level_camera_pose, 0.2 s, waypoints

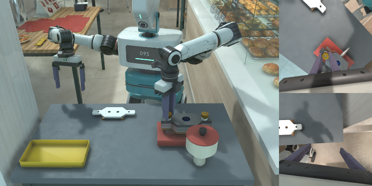R -373 694 1213, -3 99 -13, -97 0 23, 128. L 101 665 919, 0 100 0, 67 0 74, 27. Base. Camera 788, -1 52 85, 100 3 0
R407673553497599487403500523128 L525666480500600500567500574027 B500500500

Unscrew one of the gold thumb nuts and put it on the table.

R407673553497599487403500522128 L525666480500600500532500595042
